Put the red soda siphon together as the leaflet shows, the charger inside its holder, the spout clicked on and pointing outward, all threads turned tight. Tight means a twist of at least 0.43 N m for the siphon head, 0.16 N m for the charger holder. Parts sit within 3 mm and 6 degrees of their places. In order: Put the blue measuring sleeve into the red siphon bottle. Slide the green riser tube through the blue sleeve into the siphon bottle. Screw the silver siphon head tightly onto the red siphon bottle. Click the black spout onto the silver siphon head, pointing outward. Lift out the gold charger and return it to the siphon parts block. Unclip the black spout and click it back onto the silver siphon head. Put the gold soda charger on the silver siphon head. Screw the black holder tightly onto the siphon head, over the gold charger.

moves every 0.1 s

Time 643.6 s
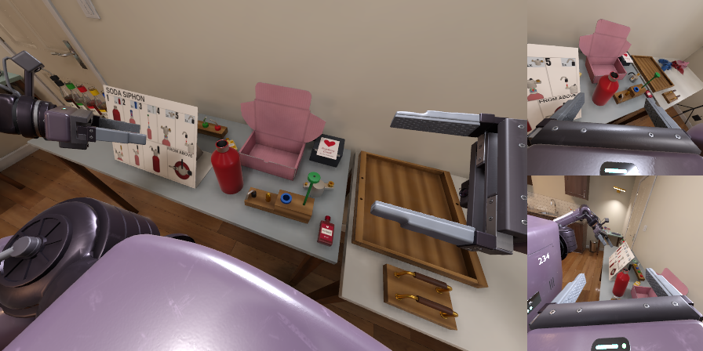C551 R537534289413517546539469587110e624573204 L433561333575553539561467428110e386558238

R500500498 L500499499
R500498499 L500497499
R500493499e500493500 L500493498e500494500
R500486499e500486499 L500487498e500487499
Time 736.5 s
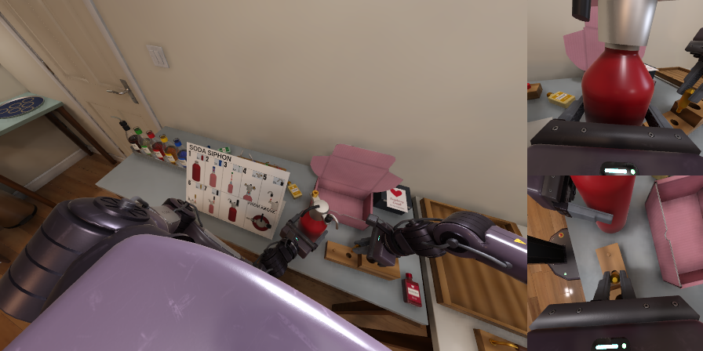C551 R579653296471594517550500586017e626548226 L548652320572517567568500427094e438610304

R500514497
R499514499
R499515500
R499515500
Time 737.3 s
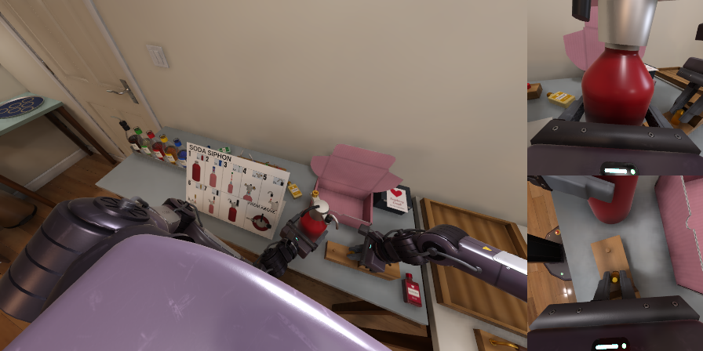C551 R579666295471594517550500587017e625555230 L549652320572517567568500427094e439610303

hold
hold
R499500499500499500518
hold
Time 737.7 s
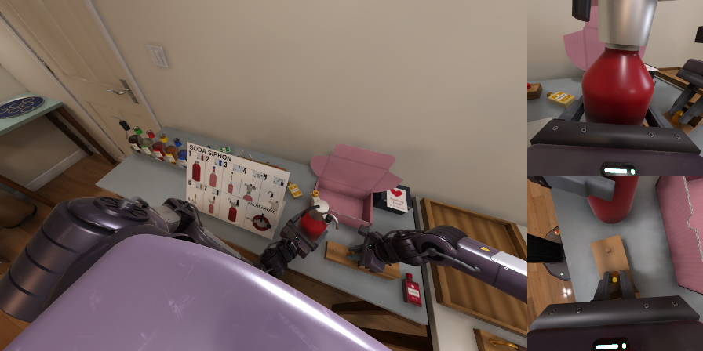C551 R580667295471594517549500587017e625555230 L549652320572517567568500427094e439610304

hold
hold
hold
hold
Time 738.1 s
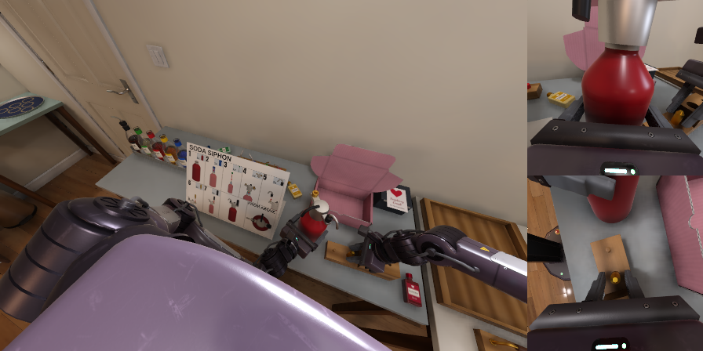C551 R579667295471594517549500587035e625555230 L549652320572517567568500427094e439610303

R499491500
R499477500
R498463501500501500512
R495453503500502500500e503477492
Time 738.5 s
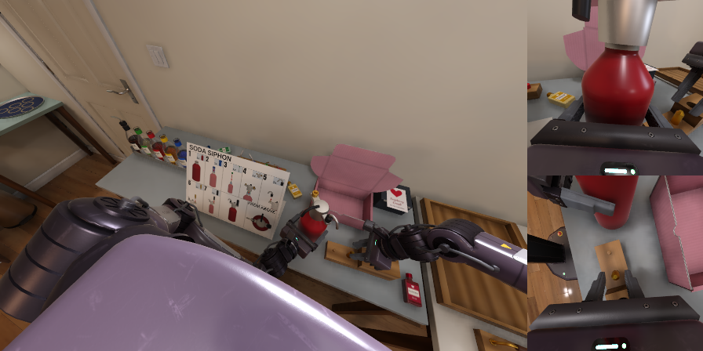C551 R579658296471594517550500587035e626551227 L549652320572517567568500427094e439610303

R491445506500503500500
R489441508500503500500
R487440509500503500500
R487440509500504500500
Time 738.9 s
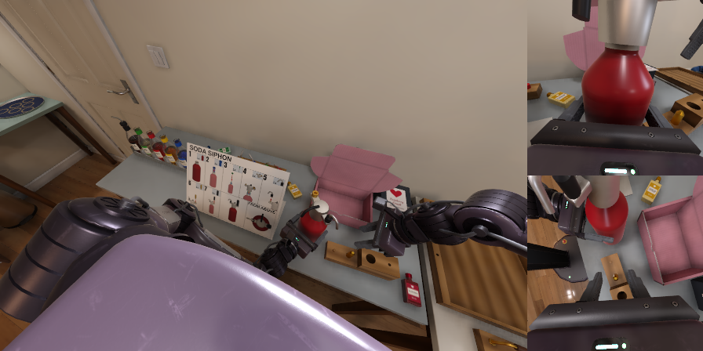C551 R575630300472594519555499584047e626541224 L549652320572517567568500427094e439611304

R486440509500506501500e496477501
R485440510501507501500e495475501
R478444510502511501500
R466451511503518502500
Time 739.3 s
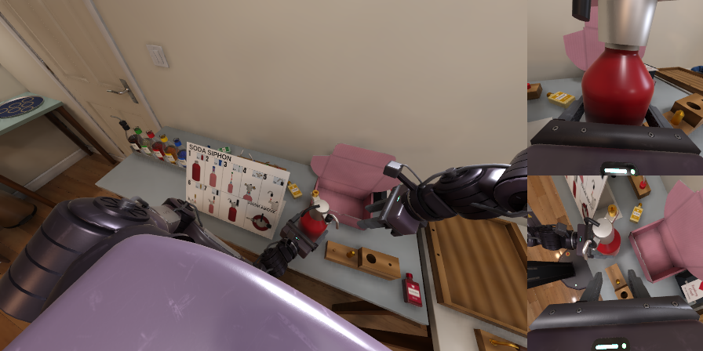C551 R566604304474593525567498574047e624530224 L549652320572517567568500427094e439610304

R459465510503521503500
R456480507503520504500
R462491503503515504500
R473497501502511503500
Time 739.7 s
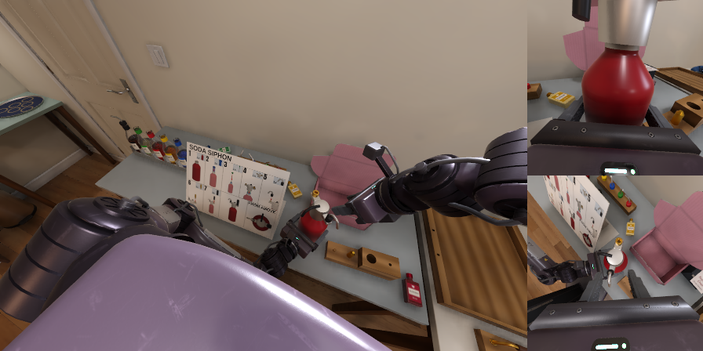C551 R550596307478591536584499554047e621525232 L549652320572517567568500427094e439610304

R484499500502507502500
hold
hold
hold
